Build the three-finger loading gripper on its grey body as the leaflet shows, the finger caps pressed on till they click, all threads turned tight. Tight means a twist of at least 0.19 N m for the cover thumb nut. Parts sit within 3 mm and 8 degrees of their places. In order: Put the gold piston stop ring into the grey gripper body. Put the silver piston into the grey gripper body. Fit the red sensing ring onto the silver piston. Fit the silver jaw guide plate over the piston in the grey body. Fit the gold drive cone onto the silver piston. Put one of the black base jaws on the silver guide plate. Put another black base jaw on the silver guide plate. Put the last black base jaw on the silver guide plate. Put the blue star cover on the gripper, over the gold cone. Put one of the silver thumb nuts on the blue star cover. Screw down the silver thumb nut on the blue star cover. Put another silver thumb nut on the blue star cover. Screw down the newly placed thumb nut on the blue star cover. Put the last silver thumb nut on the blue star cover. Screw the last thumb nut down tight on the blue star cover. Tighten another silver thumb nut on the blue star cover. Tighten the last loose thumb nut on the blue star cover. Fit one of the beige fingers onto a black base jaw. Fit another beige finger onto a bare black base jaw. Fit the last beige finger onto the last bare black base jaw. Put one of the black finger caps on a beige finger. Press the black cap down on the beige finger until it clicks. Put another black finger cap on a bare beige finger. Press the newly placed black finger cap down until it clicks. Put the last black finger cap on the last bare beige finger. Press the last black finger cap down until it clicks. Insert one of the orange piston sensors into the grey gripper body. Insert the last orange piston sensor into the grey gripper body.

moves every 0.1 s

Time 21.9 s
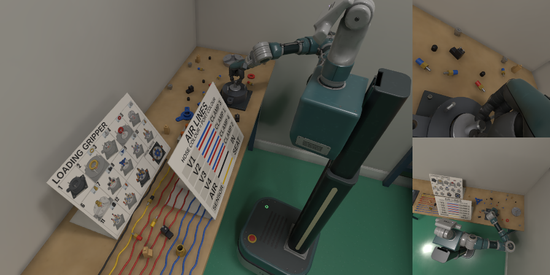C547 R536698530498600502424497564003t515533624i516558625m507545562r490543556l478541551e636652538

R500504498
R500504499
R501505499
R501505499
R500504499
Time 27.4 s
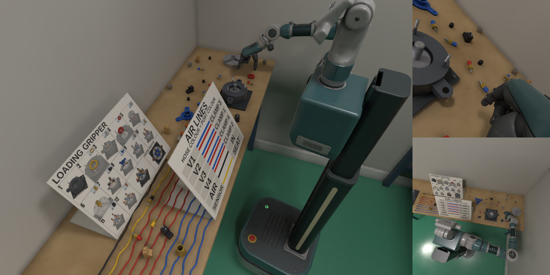C547 R554701566499600500400499509054t515500626i514596626m506543574r490540566l478540559e652634532

hold
hold
hold
hold
R505503507500495500500t500512502i499489502
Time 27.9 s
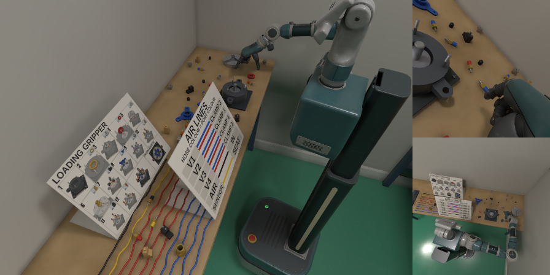C547 R554701566499600500400499508070t515488623i515605624m506543574r490540566l478540559e652634532

R510507517500491500500t500516501i499483499
R514512526500487499500t500516496i500484496
R516516530500484499500t500512490i500489489
R513519524500487499500t501511485i501495493
R509518515500491500500t500506490i500496492
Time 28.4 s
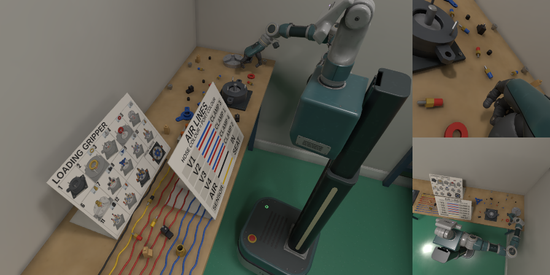C547 R561709579500600499401500484036t516512612i515583616m506543574r490540566l478540559e647642535

R505511506t500503495i500497496
R502503501t500503500i500495498m500500499r500500499
R501499499501500499500t500501498i500499497m500500501
Rt500503499i500498500m500501500
Rt500506498i501495499m500500498r500501498l501500498
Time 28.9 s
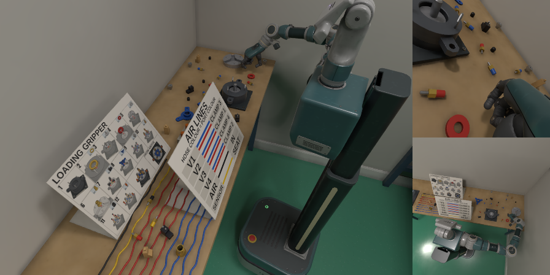C547 R562711581500600499402500482030t515516609i515579612m506544574r490540566l478540559e645644536

R500501498t500499499i500500498m501500500r500500501l500499501
R503509492m500500501r500500501
R505519486501500501500
R504525489
R501526495
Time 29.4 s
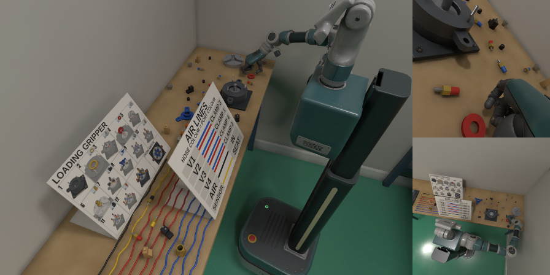C547 R564720577499600500402500482032t515515608i516579609m506544574r490540566l478539560e646643535

R500517499
hold
hold
hold
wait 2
R500500499
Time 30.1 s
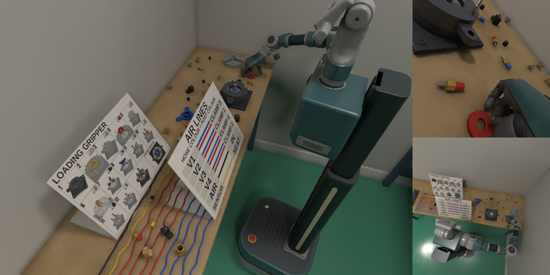C547 R563723577499600500402499482032t515514608i516579609m506544574r490540566l478539560e645645535

R500503499500500499500
R500505498
R500505498
R500499499
Ri500501501
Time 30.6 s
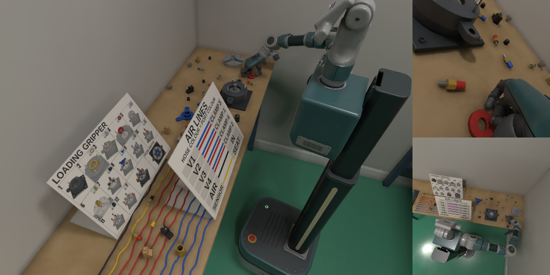C547 R563724577500600500402500482032t515514608i516579609m506544574r490540566l478539560e645646535

R500499499
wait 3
Rt501504499i501497499
Rt501505499i501495499
R500499498
R500499498t500503499i500496499
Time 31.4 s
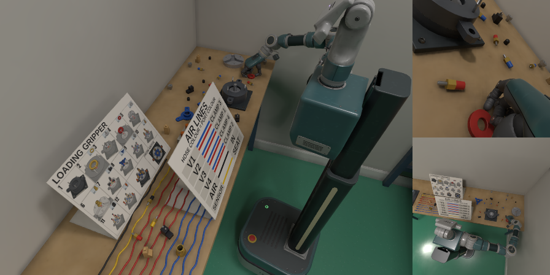C547 R563724577500600500402500482026t516518607i517575608m506544574r490540566l478539560e645646535

Rt500504499i500494499
hold
Rt500499500i500499500
R500500499t500501499i500498499m500500498r500500498l501501498
Rt500503499m500500497r500500497
R500501499t501504499i501496499m500500497l501501497
Rt501504499m500500497r500500497l501500497
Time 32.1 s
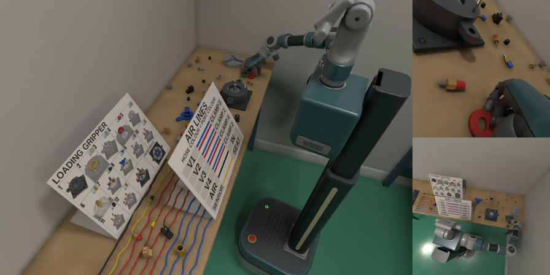C547 R563724577500600500402500482022t516520606i517572607m506544572r490540564l479539558e645646535

Ri501495499m500500497r500500497
Rt500503500m500500497r500500497l500500498
Rm500500497r500500497l500500498
R500501498
Rm500500497r500501498l500501498
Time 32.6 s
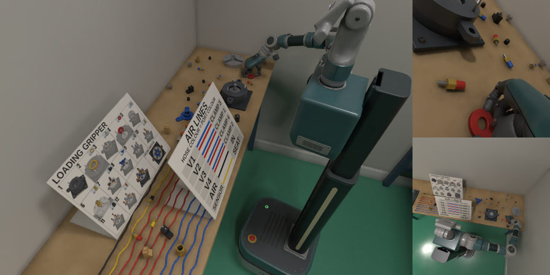C547 R563724577500600500402500482022t517521606i517572607m506544567r490540559l479540554e645646535

R501500498
hold
Rm500501499r499501499l500501499
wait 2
R500494498
R500485498
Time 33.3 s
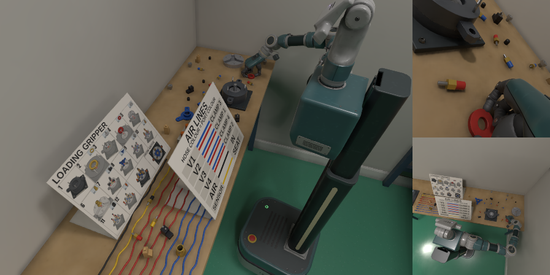C547 R563724577500600500402500482022t517521607i517572608m506545565r490541558l478541552e645646535

R498471496500499500500
R496460492500496500500
R493456484500491500500
R488457477500487500500
R484464471500483500500
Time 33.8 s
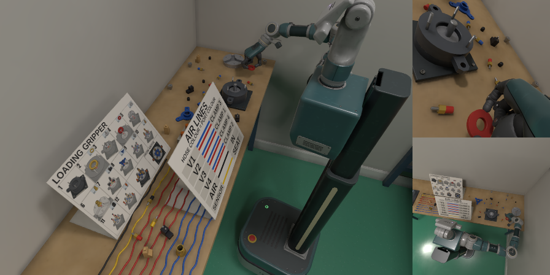C547 R561706573500600500404500473022t517521607i517571608m506545565r490541558l478541552e647640535

R482472468500480500500
R481480465499479500500
R480486463499478500500
R479492462500477499500
R478496462500477499500
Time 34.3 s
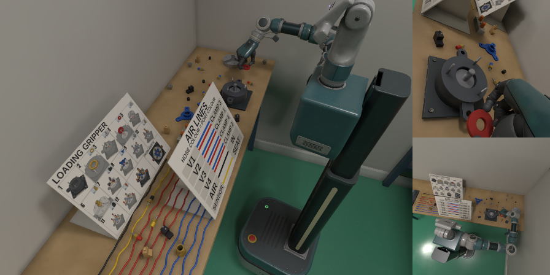C547 R549694553500600500424500435022t517521607i517571608m506545565r490541558l478541552e639647537

R478499462500477500500
R479500462499477500500e472515505
R480501463499477500500
R481503465500479500500
R486510474500485500500
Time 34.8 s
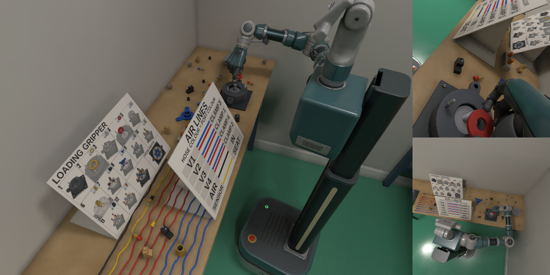C547 R539694535500600500454500411022t517521607i517571608m506545565r490541558l478541552e623656540

R492515484500490500500
R497510492
R499503496
hold
hold
hold
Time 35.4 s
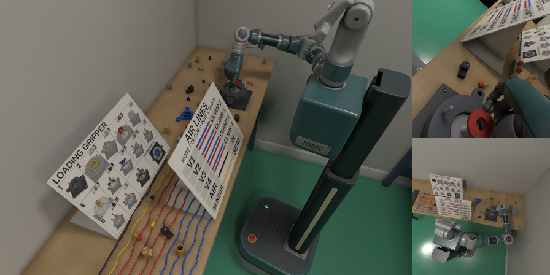C547 R536699529500600500466500406022t517521607i517571608m506545565r490541558l478541552e620659540

R500501499499500500500
R501502499
R501503499
R500504499
R500504498
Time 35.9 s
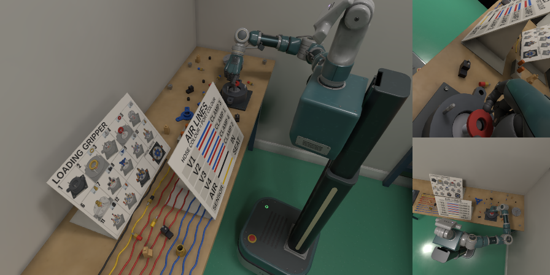C547 R536701529500600499466499406022t517521607i517571608m506545565r490541558l478541552e620659540

R500504498
R501505499
R501506499
R500505499
R500504498
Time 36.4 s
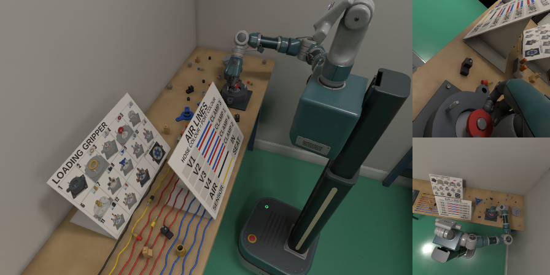C547 R536704529500600499466499406022t517521607i517571608m506545565r490541558l478541552e620660539

R500504498
R501505499
R500505499
R500505499
R501505498
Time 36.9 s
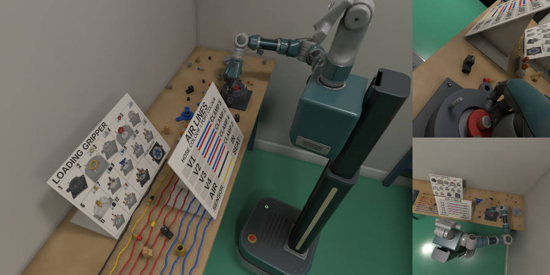C547 R536707529500600499466499406022t517520607i517571608m506545565r490541558l478541552e620661539

R501504498
R501502499
hold
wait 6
Rt500502499i500498500
R501497499t500499500i500499500
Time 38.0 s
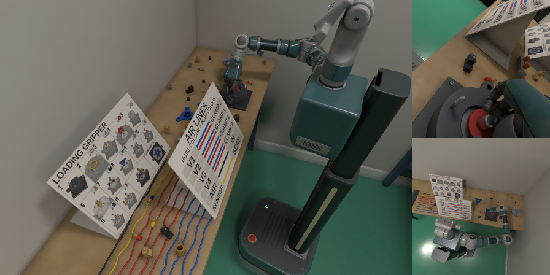C547 R536708529500600499466499406022t517521607i517571608m506545565r490541558l478541552e620662539

R501496499i500501500
R501494498t500498500i500502500
R500492498t500497500i500503500
R500489499t499494502i499507501m500499504r500499504l500499502
R500486499t499496501m500500506l501497503
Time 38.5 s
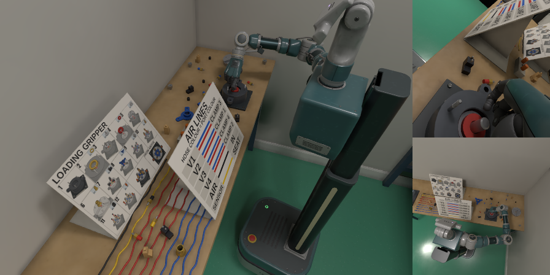C547 R536704529500600499466499406028t516517607i517575608m506545565r490541558l478541553e620661539

R500485499m500500506l501498504
R500490498m500499505r500500502
Rm500499504r500500502l500500502
Rr500500502l500500502
Rr500500502
Rr500500502
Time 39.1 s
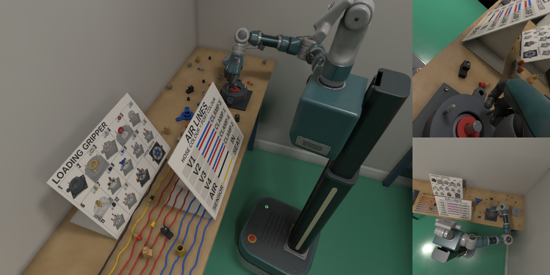C547 R536700529500600499466499406031t516515608i516579609m506544574r490540564l478539558e620660540

Rt500496504i499507503m500501505r500500502
Rt501483511i500523505m499512524r500499512l501498505
Rt501468510i503539502m498546540r497522541l499505530
R501499499t500458497i505537496m498577529r497567546l495539546
Rt497466489i505527493m499574508r496589524l488578526
